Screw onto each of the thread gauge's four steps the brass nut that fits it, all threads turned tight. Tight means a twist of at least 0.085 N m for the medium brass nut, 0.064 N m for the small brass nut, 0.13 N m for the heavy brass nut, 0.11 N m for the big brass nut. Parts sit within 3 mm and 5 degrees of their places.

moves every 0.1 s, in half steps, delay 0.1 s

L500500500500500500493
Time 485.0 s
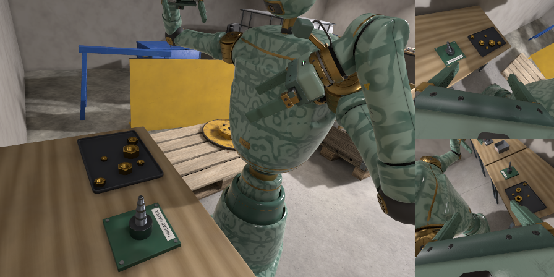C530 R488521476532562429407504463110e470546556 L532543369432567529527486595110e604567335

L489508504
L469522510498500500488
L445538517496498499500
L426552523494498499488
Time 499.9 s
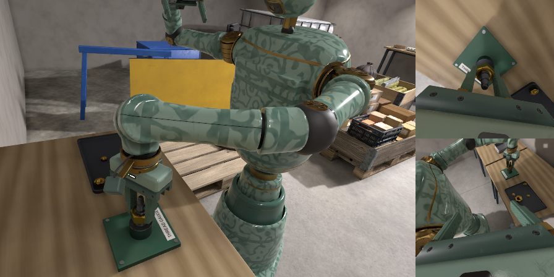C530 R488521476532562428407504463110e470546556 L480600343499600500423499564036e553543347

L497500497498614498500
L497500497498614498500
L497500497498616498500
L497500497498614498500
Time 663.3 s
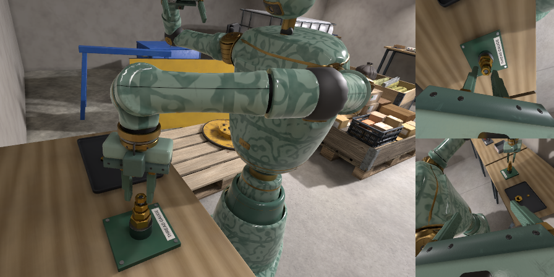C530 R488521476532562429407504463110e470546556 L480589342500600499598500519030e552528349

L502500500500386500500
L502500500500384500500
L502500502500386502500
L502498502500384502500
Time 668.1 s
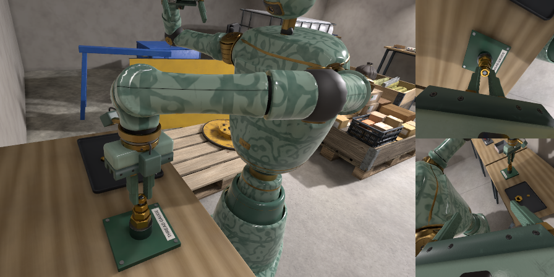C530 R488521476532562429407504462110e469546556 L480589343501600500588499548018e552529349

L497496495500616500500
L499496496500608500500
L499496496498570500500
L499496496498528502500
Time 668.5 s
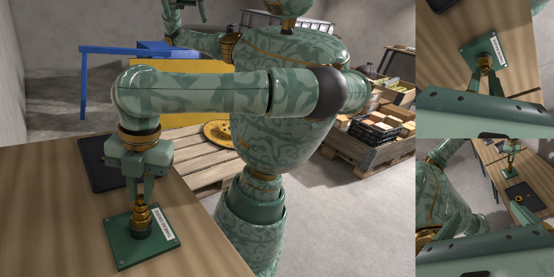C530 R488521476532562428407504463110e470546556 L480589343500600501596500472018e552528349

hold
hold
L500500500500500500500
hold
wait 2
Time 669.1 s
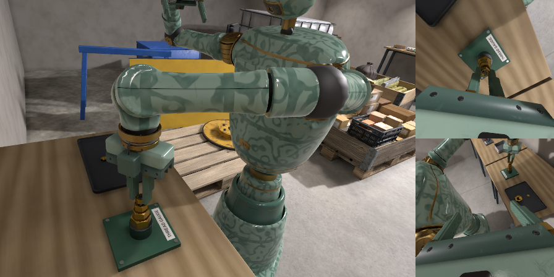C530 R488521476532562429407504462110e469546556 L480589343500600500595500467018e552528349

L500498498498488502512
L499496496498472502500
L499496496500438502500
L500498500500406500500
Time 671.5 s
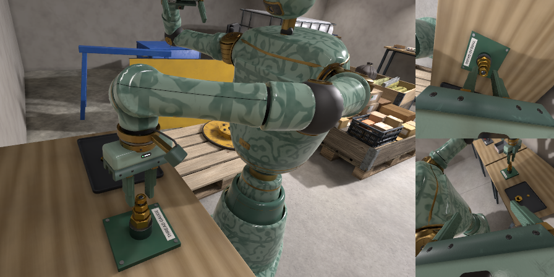C530 R488521476532562429407504463110e469546556 L480589342500600500440500420030e552534348

L502500500500386502500
L502500500500392500500
L500498500500422500500
L500500500500452500482
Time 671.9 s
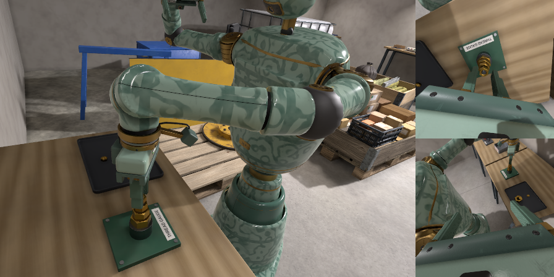C530 R488521476532562429407504463110e469546556 L480589342500600500509500400030e552536347

hold
L502500500500500500500
L503500497500524500500
L503500497498548500500
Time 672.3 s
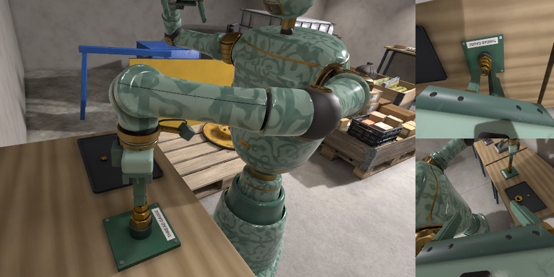C530 R488521476532562428407504463110e470546556 L480589343500600501511501401019e552536347

L503500497498578500492
L501500496500602500500
L501500496500614500500
L501500494500616500500
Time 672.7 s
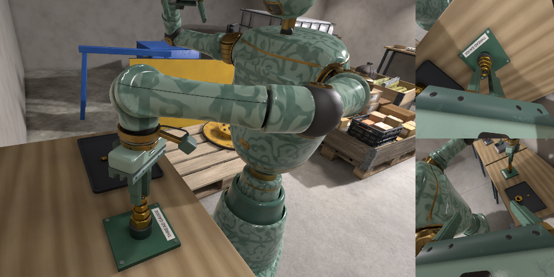C530 R488521476532562428407504463110e470546556 L480589343500600501448501415018e552535347

L501500494498616498500
L501500494498618500500
L501500494498616500500
L500498492498616500500
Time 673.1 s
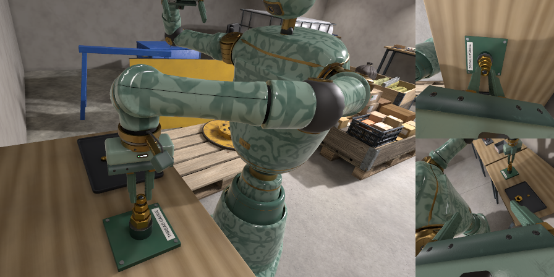C530 R488521476532562428407504463110e470546556 L480589343500600501402500481018e552533348

L500498492498618500500
L500498492498618500500
L498498491498616500500
L498498491498616500500
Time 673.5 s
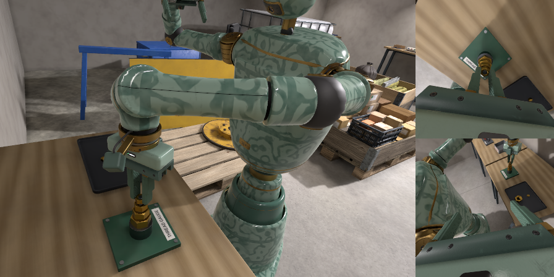C530 R488521476532562428407504462110e469546556 L480589343501600501421500561018e552531348

L497498493498616500500
L497498493498616500500
L497498493500616500500
L495498493500616500500
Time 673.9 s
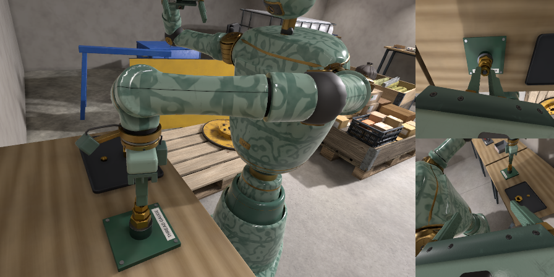C530 R488521476532562428407504462110e469546556 L481589343501600500492500600018e552530349

L495498493500616500500
L495498495500616502500
L497498495500616502500
L497498495500616500500
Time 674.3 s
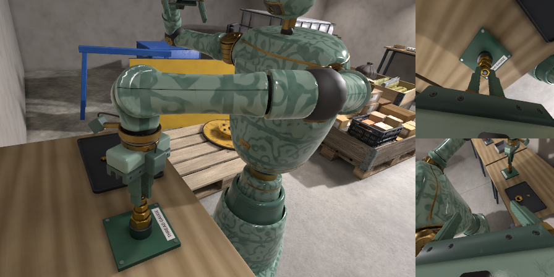C530 R488521476532562429407504462110e469546556 L481590343501600500568500573018e552528349

L497498497500618500500
L497498497500616500500
L497498497500618500500
L498498498500610500500
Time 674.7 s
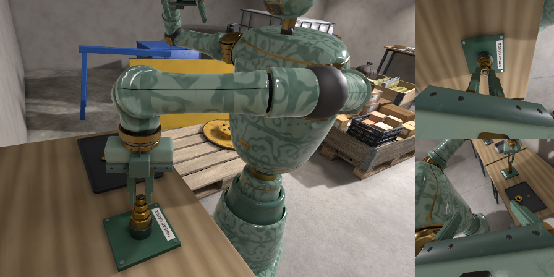C530 R488521476532562429407504463110e469546556 L480590342500600500600500498018e552528349

L498498498500570500500
L498498498500528500500
hold
hold
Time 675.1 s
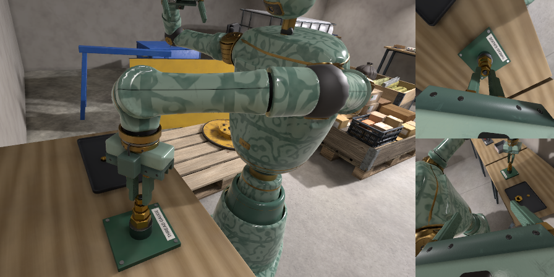C530 R488521476532562429407504463110e469546556 L480590342500600500595500468018e552527349

L500500500500500500500
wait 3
L500498498500490500512
L498498498500472500500
L498498498498436502500
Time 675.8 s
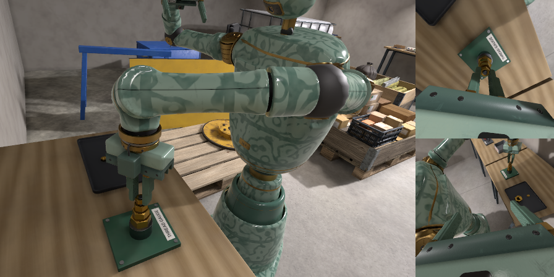C530 R488521476532562429407504463110e469546556 L480590342500600500596500473030e552527349

L500498500498406502500
L502498500500390502500
L502498500502386502500
L502498500500384502500
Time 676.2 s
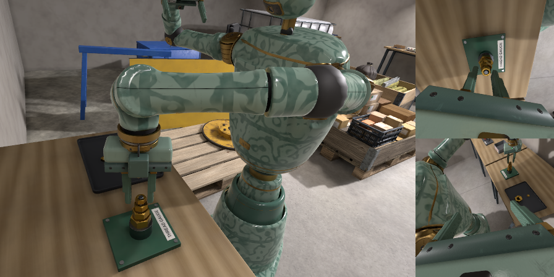C530 R488521476532562429407504463110e469546556 L480589342500600499592500540030e552528349

L502498500500386502500
L502500502500388502500
L500500500500386502500
L500500500500386502500
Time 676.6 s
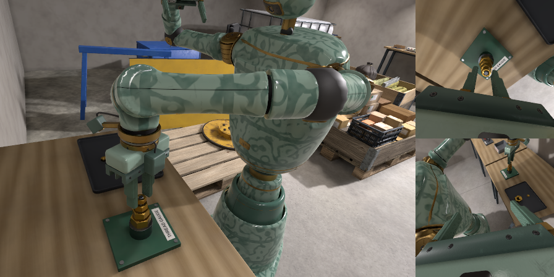C530 R488521476532562429407504463110e469546556 L480589342500600500541500591030e552529349

L502500500500384502500
L502500500500386500500
L502498500500386502500
L500498502500384502500
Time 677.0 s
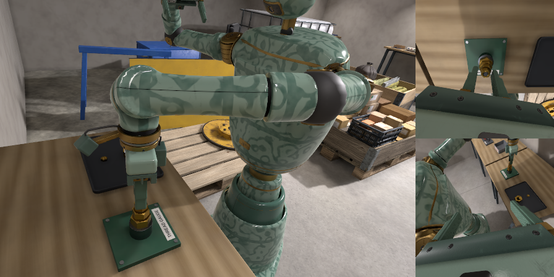C530 R488521476532562429407504463110e469546556 L480589342501600500451500587030e552530349

L502498500500386502500
L502500500500388502500
L502500500500388500500
L500500500500386500500
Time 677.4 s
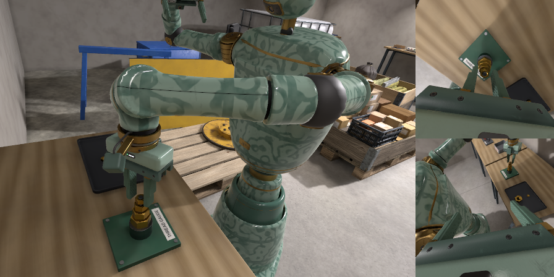C530 R488521476532562429407504463110e469546556 L480589342500600500403500522030e552531348

L500498502500384502500
L500500502500386502500
L502500500500384502500
L502500500500386500500
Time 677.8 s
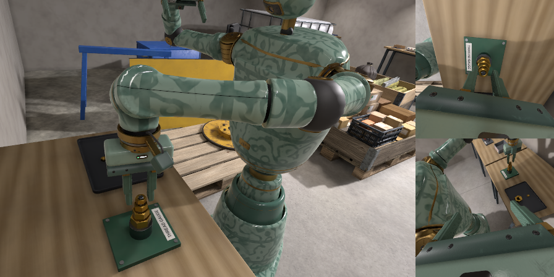C530 R488521476532562429407504463110e469546556 L480589342500600501419500442030e552533348

L502498500500388500500
L500498500500386502500
L500500502500392502500
L502500500500422500500
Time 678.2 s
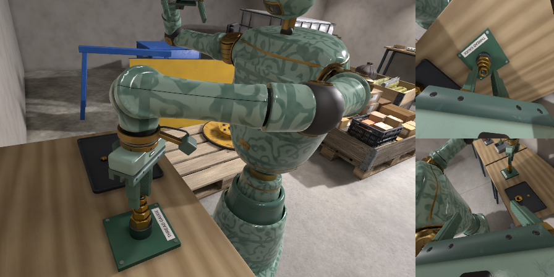C530 R488521476532562429407504463110e469546556 L480589342499600500488500401030e553535347

L502500500500454500479
hold
L500500500500502500500
L501500496500524500500
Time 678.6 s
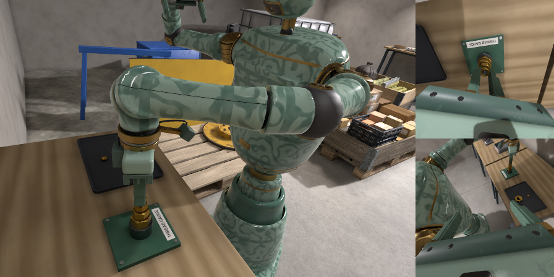C530 R488521476532562428407504463110e470546556 L480589343500600501518501402018e552536347

L501500496500546500500
L501500496500574500500
L501500496498596500500
L501500496498604500500
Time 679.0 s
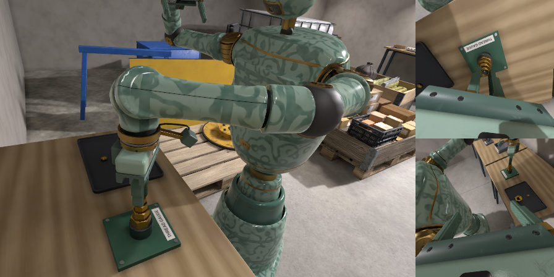C530 R488521476532562428407504463110e470546556 L480590343500600501478501402018e552534347

L501500496500608500500
L501498494500610500500
L501498494498608498500
L499498494498608500500
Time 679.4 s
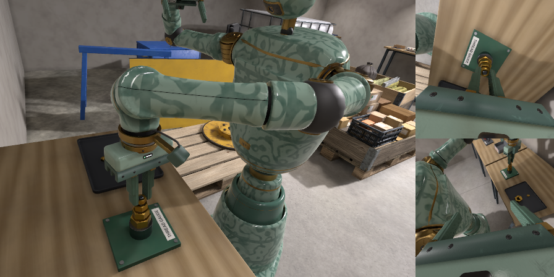C530 R488521476532562428407504463110e470546556 L480590343500600501416501446018e552533348

L499498494498606500500
L499498494498608500500
L499498494498608500500
L499498494498606500500
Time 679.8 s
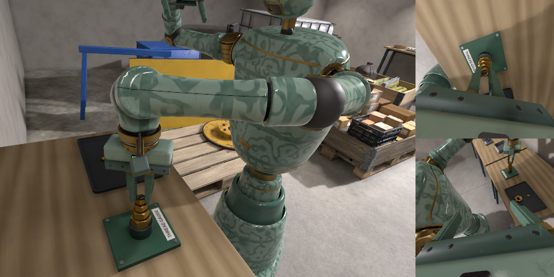C530 R488521476532562428407504462110e469546556 L480590343500600501401500510018e552532348

L499498494498610500500
L497498493498610500500
L497498493498608500500
L497498493498606500500
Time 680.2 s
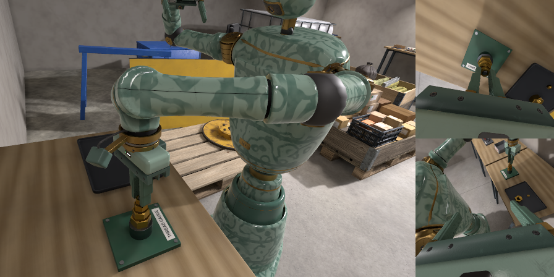C530 R488521476532562428407504462110e469546556 L480590343501600501443500582018e552530349

L497498493498608500500
L497498493500608500500
L497498493500608500500
L497498495498608500500
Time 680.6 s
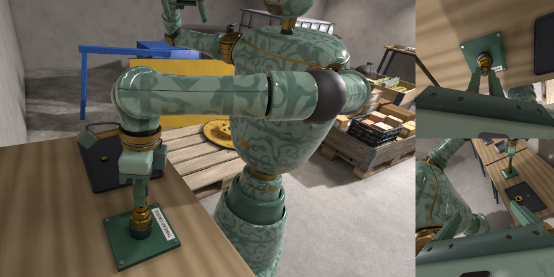C530 R488521476532562428407504462110e469546556 L480590343501600501516499599018e552529349

L497498495500610500500
L497498495500608500500
L497498495500608500500
L497498495500608500500
